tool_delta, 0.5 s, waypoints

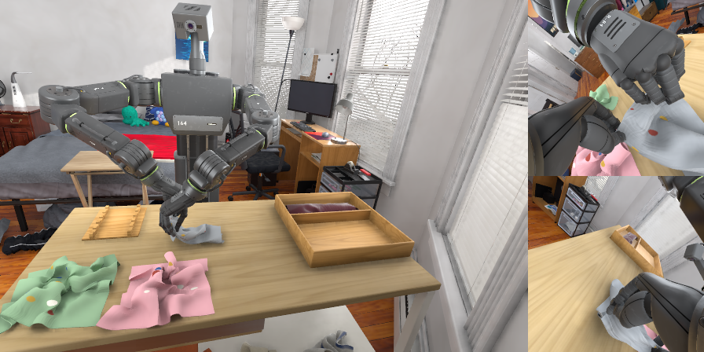R -239 415 709, 0 100 0, 97 0 25, 0, tips 10 46 99, 17 38 103, 0 48 106, -11 42 103, -23 42 92. L -206 414 609, 2 100 -4, 97 -1 25, 0, tips 14 -36 103, 18 -49 106, 5 -46 105, -11 -42 103, -23 -42 92. Base. Camera 499, 3 37 93, 100 -8 0

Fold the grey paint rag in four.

R499509485500500500500t508523483i499484491m504487493r500498499l500500500 L498507486500499500500t504466478i499524488m500511494r500500500l500500500 B500500500
